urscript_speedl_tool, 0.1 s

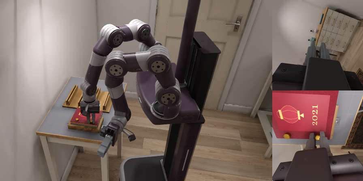R -191 954 958, 0 100 0, 100 0 8, 14. L -95 809 635, -34 7 -94, -10 99 11, 14. Base. Camera 1018, 3 61 79, 100 -5 0

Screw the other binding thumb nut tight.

speedl(in_tool([0.008, -0.004, -0.010, 0.00, 0.00, 2.15]), a=5) # right
rq_move(254) # right
speedl(in_tool([0.000, 0.000, 0.000, 0.00, 0.00, 0.00]), a=5) # left
rq_move(216) # left
set_base([0.000, 0.000, 0.00])
